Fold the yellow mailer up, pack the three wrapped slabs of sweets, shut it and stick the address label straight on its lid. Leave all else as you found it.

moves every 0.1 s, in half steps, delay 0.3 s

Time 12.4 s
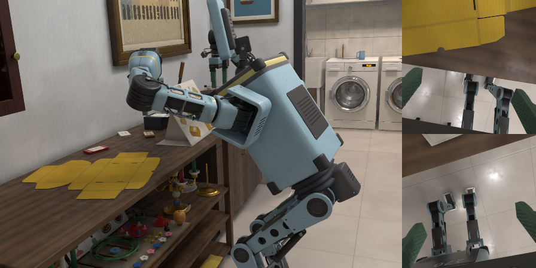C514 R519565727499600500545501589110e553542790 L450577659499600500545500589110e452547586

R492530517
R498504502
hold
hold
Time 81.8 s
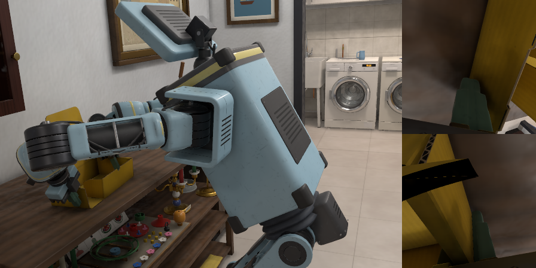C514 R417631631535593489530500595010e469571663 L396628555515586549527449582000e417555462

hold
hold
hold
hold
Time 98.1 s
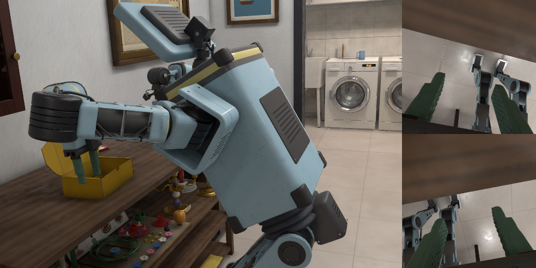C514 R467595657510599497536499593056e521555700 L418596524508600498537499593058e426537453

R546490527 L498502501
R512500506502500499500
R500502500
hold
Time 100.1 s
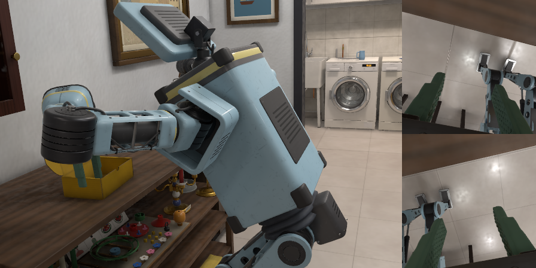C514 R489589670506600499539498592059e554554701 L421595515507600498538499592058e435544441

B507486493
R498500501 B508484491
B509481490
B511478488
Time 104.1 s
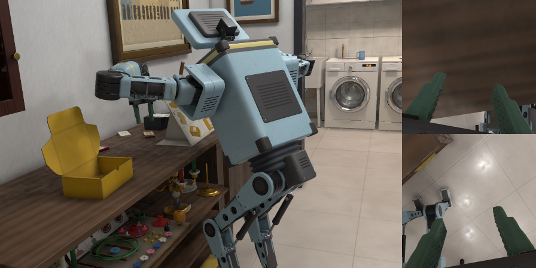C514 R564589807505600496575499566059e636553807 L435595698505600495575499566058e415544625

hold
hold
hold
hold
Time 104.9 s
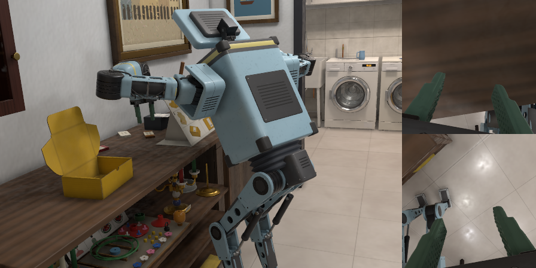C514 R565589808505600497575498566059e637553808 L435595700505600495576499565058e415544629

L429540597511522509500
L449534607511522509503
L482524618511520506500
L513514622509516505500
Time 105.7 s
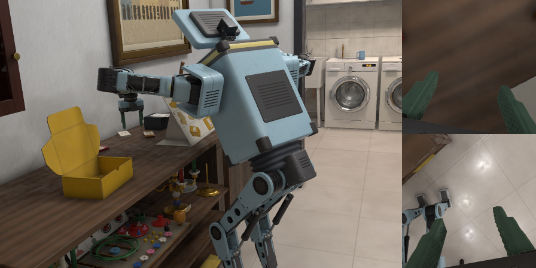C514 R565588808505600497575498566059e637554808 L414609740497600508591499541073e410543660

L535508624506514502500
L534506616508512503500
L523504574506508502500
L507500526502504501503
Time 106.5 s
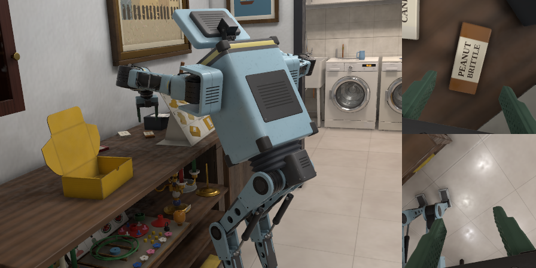C514 R565589808505600496575498566059e637553808 L426611783496599515597500525081e420546699

L496554512500500500496
L493604522500502500484e512554530
L494606521500502500500e513554528
L496570515502500501480e511536519
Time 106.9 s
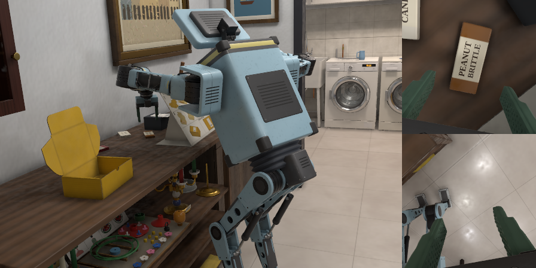C514 R565589808505600496575498566059e637553808 L426611783496599515597500525080e420546699

L499536507
hold
hold
hold
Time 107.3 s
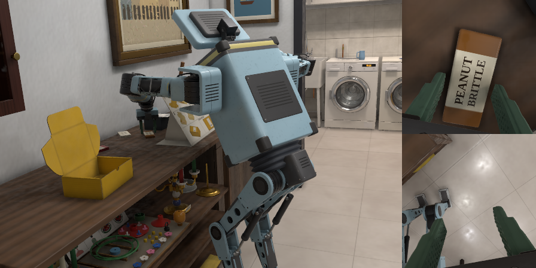C514 R565588809505600497575498566059e637553808 L425630787496599515597500524051e423555704

hold
L501502496
L498462480498498499500
L493422457498494499500
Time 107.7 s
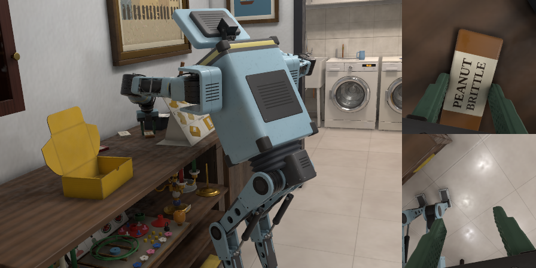C514 R565589808505600497575498566059e637553808 L425631787496599515597500524050e423556705

L486424420498488499500
L481456388497482498500
L476474372497478498500e459468384
L474478371497478498500
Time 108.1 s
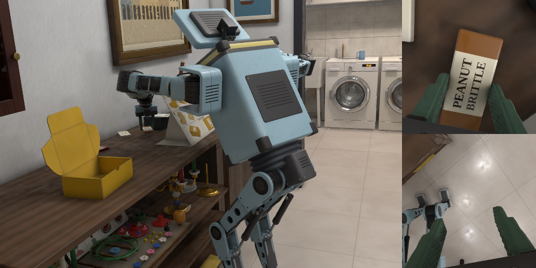C514 R565589808505600496575499566059e637553808 L424621781496599515596500527050e420551700

L476478372497478498500
L476478372494478498500
L477478370494478498500
L478480369497476498500
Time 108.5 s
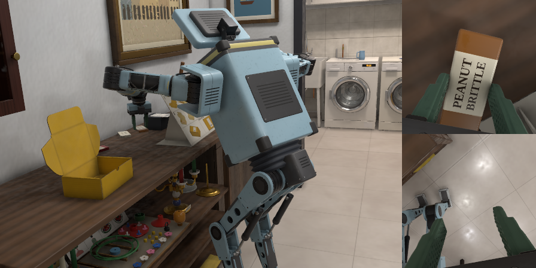C514 R565589808505600496575499566059e637553808 L419615754495599513591500542050e412544676

L487484371497474498500e516506370
L498486369497472498500
L508488369498472499500
L510488371497472500500
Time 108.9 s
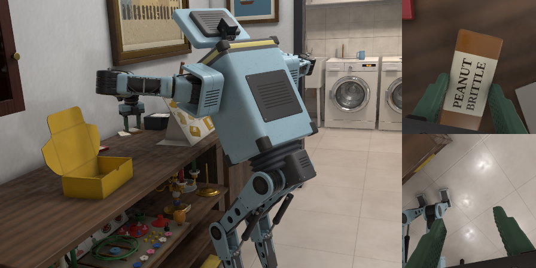C514 R565589808505600496575499566059e637553808 L414611727494599510582499557050e410544649

L511488369498472499500
L511490369498470499500
L513490370498470499500
L513490370497472498500
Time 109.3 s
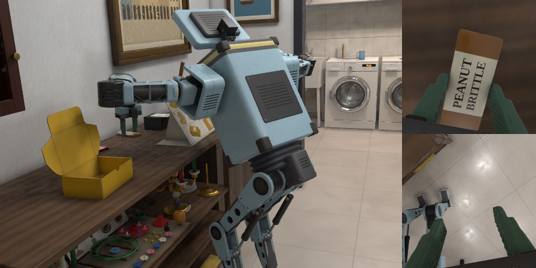C514 R565588808505600496575499566059e637554808 L415608699493599507569500573050e418551621

L510492368497472498500
L504494368498472499500e617530422
L488496369497474500500e617500429
L474498371499480502500e609486445
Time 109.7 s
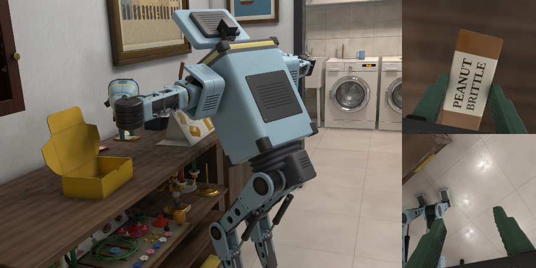C514 R565589808505600496575499566059e637554808 L417606671493600506552499586050e436565596

L462500374499484502500e592484460
L455502376499486502500e575490472
L452502373498488503500e559500483
L456502384499488504500e543506491
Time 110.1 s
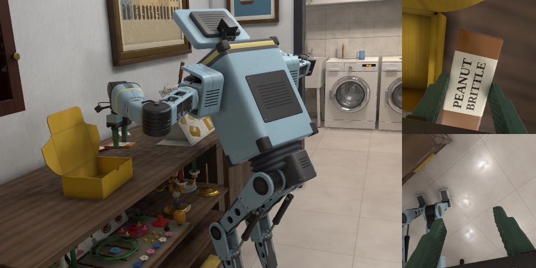C514 R565588808505600496575499566059e637554808 L414606643492600504536499593050e461568581

L474502426
L490500474
hold
hold
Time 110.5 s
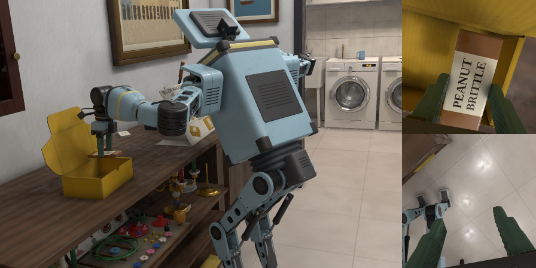C514 R565588808505600496575498566059e637553808 L405606618490599504528499596050e474568577

L500544503
L500586503500502500500e510514500
L500598503e509522502
L502586501e506518502
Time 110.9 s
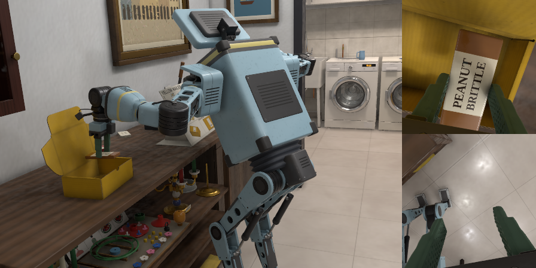C514 R565589808505600496575498566059e637553808 L404607617489599503528500596050e475567577

L503564500e504510501
L500542500500500500510e502512501
L500520500500500500508e499506502
hold
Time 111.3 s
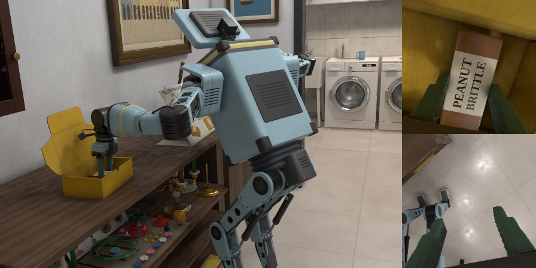C514 R565588808505600497575498566059e637553808 L404627617490599503529500596050e477571577

hold
L500492500
L500446500e502490497
L501398506e494480498
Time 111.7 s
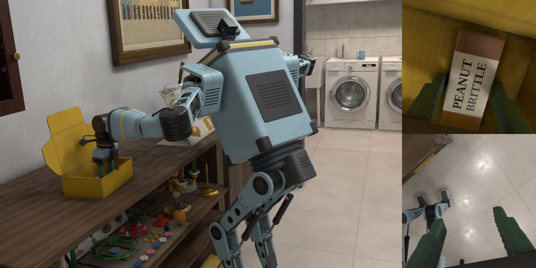C514 R565588808505600497575498566059e637553808 L404631617490599503529500596058e477572577

L511388531501496498500e482480501
L523408564500490497504e465486506
L533444594498486499500e450488512
L538476616498482499503e438490515
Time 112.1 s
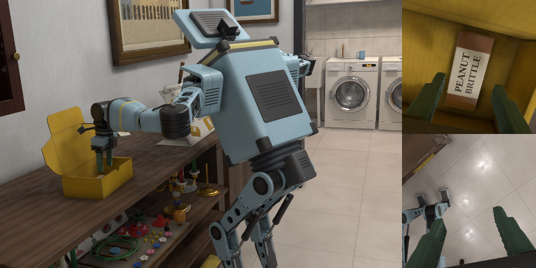C514 R565588808505600497575498566059e637554808 L405616619490599503528500596058e477570577

L541492626500480497500e419486526
L534494626500478497504e401480539
L502498624500472497500e379470557
L471506622501466498503e371472580
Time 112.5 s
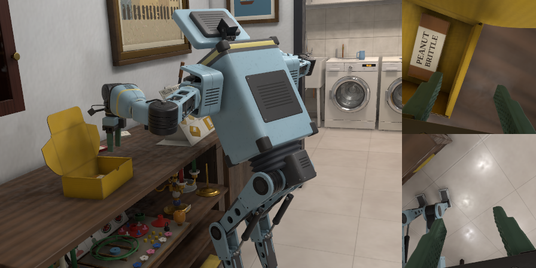C514 R565588808505600497575498566059e637554808 L412606640490599501517501599064e467567579

L444508616501462498500
L431508611500460500504
L428512608500460500500
L426512607502460501503
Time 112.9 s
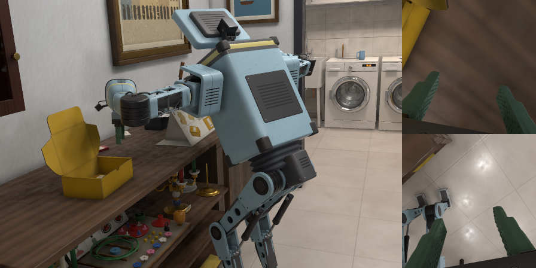C514 R565589808505600497575498566059e637554808 L410606666491600499495501600071e442562591

L425510606502460501500
L423510608500462503504e442482617
L422510609500462503500e453484621
L422508606500460503503e464488624
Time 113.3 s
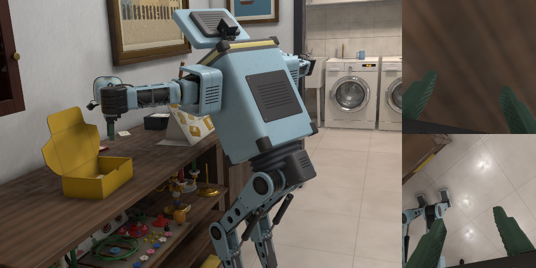C514 R565589808505600497575498566059e637553808 L395608690493600496466501594078e421556614

L425510606502460501500e473492631
L431508598500464503500
L452506564500476503500
L480504522
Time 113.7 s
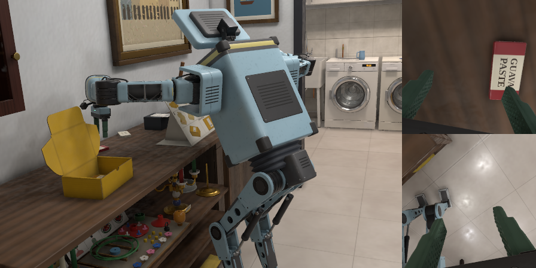C514 R565589808505600497575498566059e637554808 L379611713494600494440501580085e411553641

hold
hold
hold
hold
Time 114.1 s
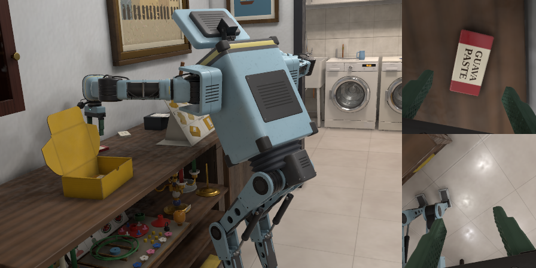C514 R565589808505600496575498566059e637553808 L371612724494600493429501570085e409553659

L495554496500500500496
L493604492500500500484
L492604491
L494570495502500501480
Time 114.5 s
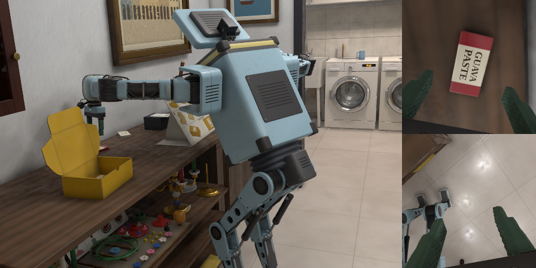C514 R565589808505600496575498566059e637553808 L371612724494600494429500571085e409552658

L500536497
hold
hold
hold
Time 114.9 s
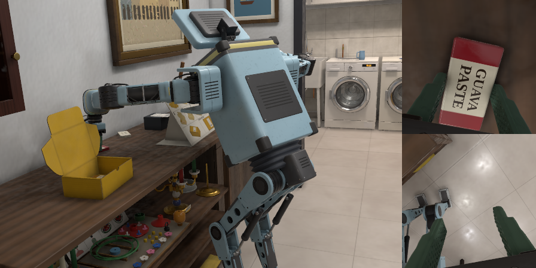C514 R565588808505600497575498566059e637553808 L370631723494600494429500570055e409560660

hold
L501500496
L505458491498502499500
L515412481500506500500
L540414452500520500500
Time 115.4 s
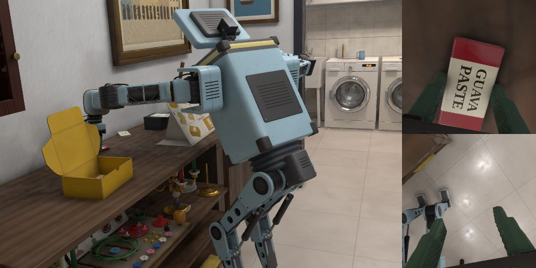C514 R565589808505600496575498566059e637553808 L370631723494600494429500570055e409561659

L566446419500534500500
L578470404500540497500e522488378
L580476400500540497500e533494381
L581480403500540497500e542504385
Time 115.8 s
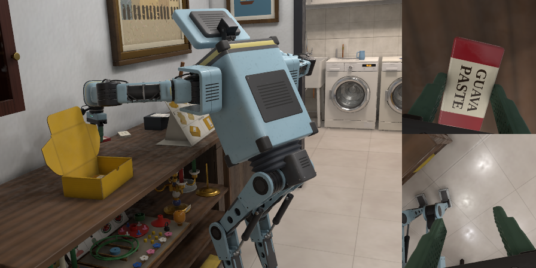C514 R565589808505600496575499566059e637553808 L376617715492600494437499577055e409556651

L582480402500540497500
L582480402498540499500
L581478400498540499500
L579478402500540497500
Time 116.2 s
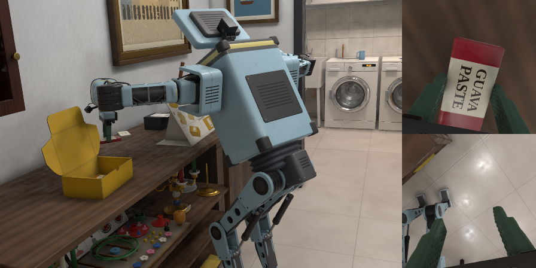C514 R565588808505600496575499566059e637554808 L393612695491600497463499593055e416555624

L578480401500540497500e595524404
L563482394500538500500e610532405
L542486388500534500500e621534414
L508494379498528499500e620532431
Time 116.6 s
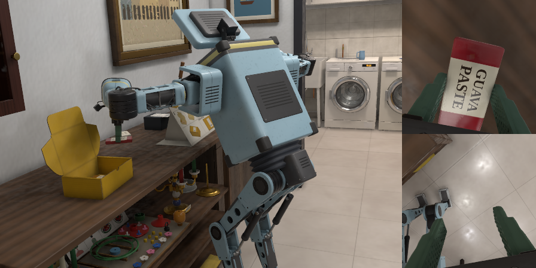C514 R565589808505600496575499566059e637553808 L409608673491600500491500600055e431558601

L477500377498522499500e606526449
L459504377500518500500e591516465
L458504378499516502500e575514475
L455500379499516504500e558506484
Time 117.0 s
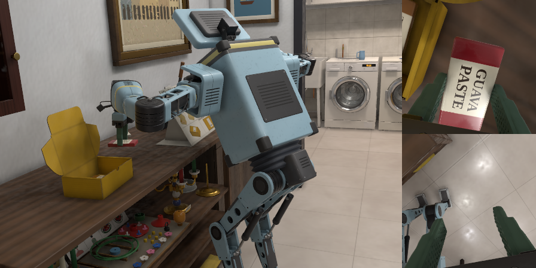C514 R565588808505600497575499566059e637553808 L415605649491600502514499599055e455565583

L458502385499514502500e541502489
L474502426499510502500e525502494
L490500474
hold
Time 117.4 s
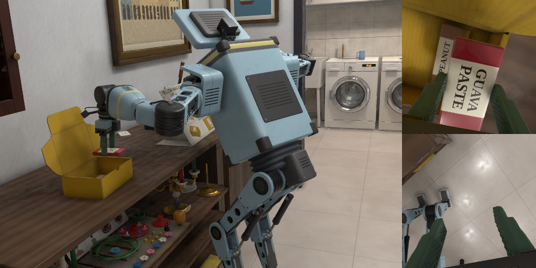C514 R565589808505600496575498566059e637554808 L406606623490599503527499596055e472568578

hold
L500538500
L500576500e510514500
L502584501e509520502
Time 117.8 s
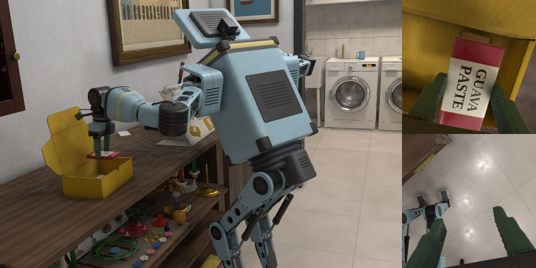C514 R565589808505600496575498566059e637553808 L404606617490599503530500596055e475568577

L502570501e506516502
L501552498e504508501
L501536498500500500510e502508501
L502518501500500500508e503504500
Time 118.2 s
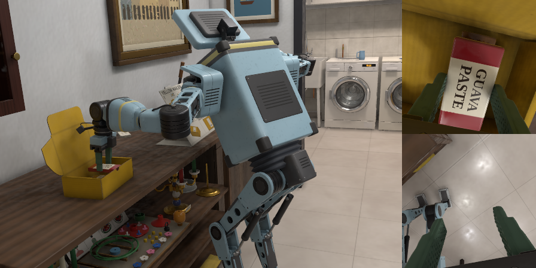C514 R565588808505600497575498566059e637554808 L404621617490599503530500596055e476570577

hold
L500500500
L500492500
L500446500e500488497
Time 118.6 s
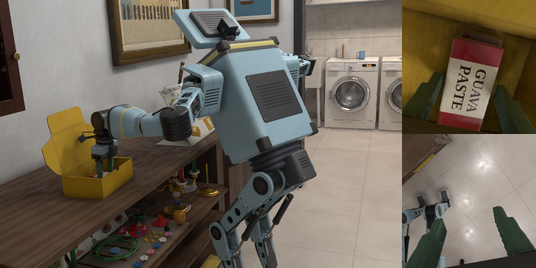C514 R565588808505600497575498566059e637553808 L404627617490599503530500596063e477572577

L503402510e490486500
L515402545500504500500e478486503
L527428582502508501500e468490505
L537460608502512501500e457492509
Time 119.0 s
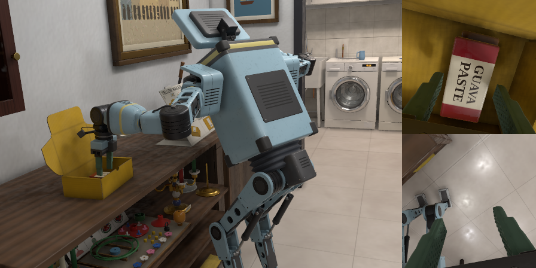C514 R565589808505600496575498566059e637553808 L404620617490599503529500596063e477571577

L543482617500512503503e445490515
L541492623500514503500e431490520
L531494626503514502500e413482531
L512498631505520504500e393480549
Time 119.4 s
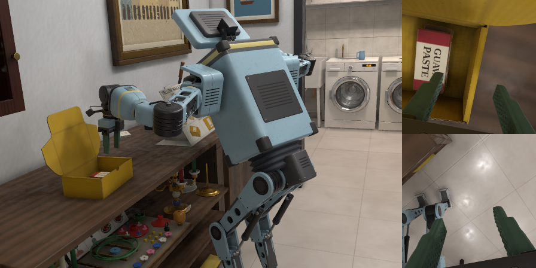C514 R565588808505600497575498566059e637553808 L411606635489599504535500593064e471568578

L493504632506524505503
L478504632509526507500
L472506630509526507500
L470506629508528509500
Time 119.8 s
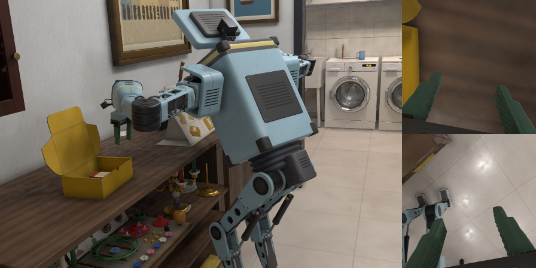C514 R565589808505600497575498566059e637554808 L415605663486599507547500588069e452565585

L467508629508528509504
L467508629508526509500
L467506629508526509500
L469506631508526509500e445480606
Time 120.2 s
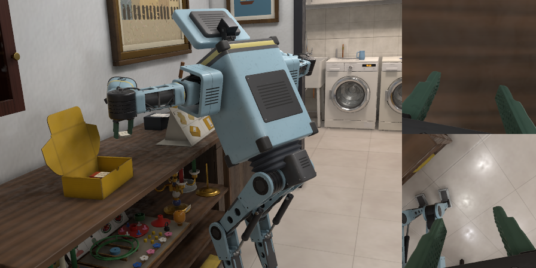C514 R565589808505600497575498566059e637553808 L409607691483597516564499577073e430558602

L470506632508526509505e455478609
L472504633511524509500
L478506632511522509500
L480506632512520507500
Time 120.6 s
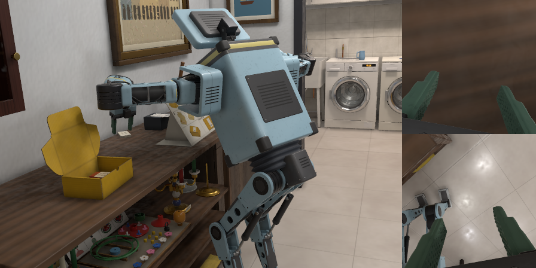C514 R565588808505600497575498566059e637553808 L403608719481595524577499563078e416554625

L484506634512518507505
L484506634512518507500e496500609
L486506634512518507500
L485504633512516507500
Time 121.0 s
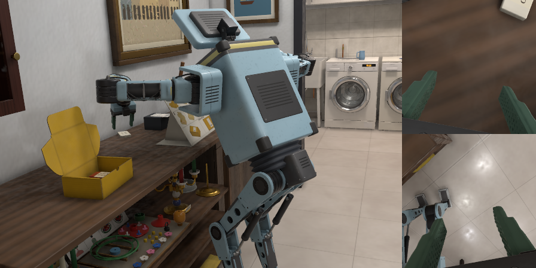C514 R565589808505600497575498566059e637554808 L399609747481592534586499550083e410552648

L487506624512516507500
L490504578509510505500
L493502528503504502503
hold
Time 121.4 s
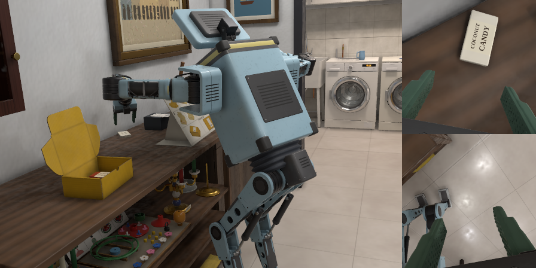C514 R565589808505600497575498566059e637553808 L397610776482588544592499539083e410553672

L497500498
hold
hold
hold
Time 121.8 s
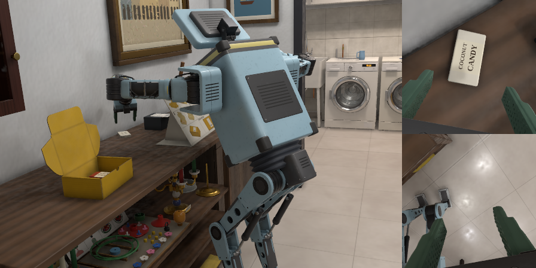C514 R565588808505600497575498566059e637553808 L396610782483587546593500536086e412555680

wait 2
L490536523500500500497
L478570544500500500493
L478582551500502500500
L479570547502502501490
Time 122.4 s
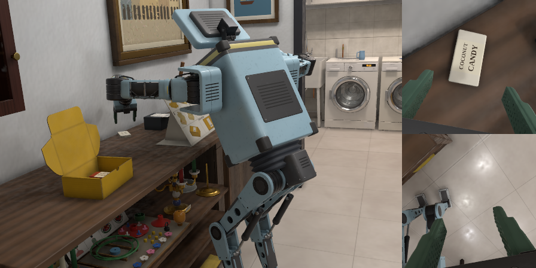C514 R565589808505600496575498566059e637553808 L396610782482587546593500536086e412555680

L486554535
L493538522502500501481
L496520512
hold
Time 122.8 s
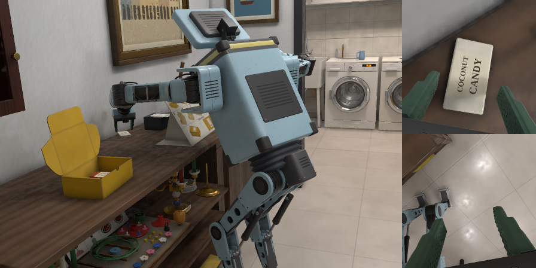C514 R565589808505600496575498566059e637553808 L391626792483587547594500535068e416564692

hold
hold
hold
L502502494
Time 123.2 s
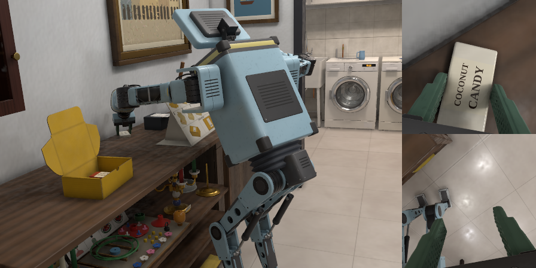C514 R565589808505600497575498566059e637553808 L390630795483586547594500535054e419567696

L510470465497498500500
L519436431496498499500
L523430399494494495500e461442401
L528452380489492494500
L527466371488490493500
L526468370488490493500
